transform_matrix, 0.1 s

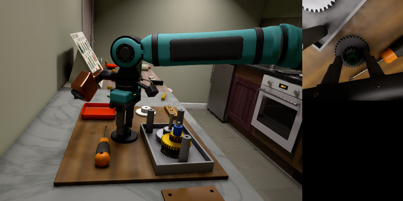R 849 -70 47, 0 0 -100, 30 95 0, 47. Camera 775 509 334, 0 -95 -32, -100 -4 9
matrix: -0.953 0.303 0.002 0.849 0.303 0.953 0.005 -0.070 -0.001 0.005 -1.000 0.047; gripper: 0.047

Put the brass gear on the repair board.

matrix: -0.953 0.303 0.004 0.845 0.303 0.953 0.004 -0.068 -0.003 0.005 -1.000 0.100
